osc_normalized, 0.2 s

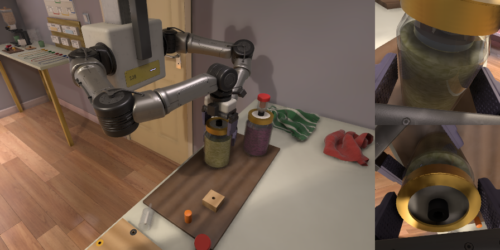R 530 -79 171, 0 -1 -100, 99 -11 0, 94. L 520 -52 94, 37 -92 -11, -93 -37 0, 94. Base. Camera 856 -674 595, -52 67 -53, 80 60 -2

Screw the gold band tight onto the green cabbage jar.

[0.004, 0.000, -0.001, 0.001, -0.001, 0.630, -1.00, 0.000, 0.000, 0.000, 0.000, 0.000, 0.000, -1.00, 0.000, 0.000, 0.000]
